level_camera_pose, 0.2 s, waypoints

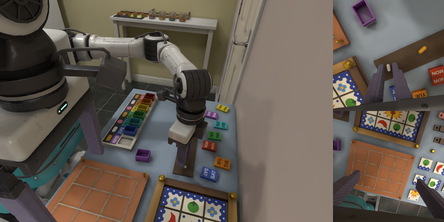R -134 281 168, 0 100 0, -14 0 -99, 128. L 63 465 359, -1 100 1, 49 0 87, 18. Base. Camera 504, 2 62 78, 100 -3 0
R467570292500600500486500401128 L516616340499600501549500587018 B500500500

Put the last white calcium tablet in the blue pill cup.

R466570292 L517617339500600500547500588018
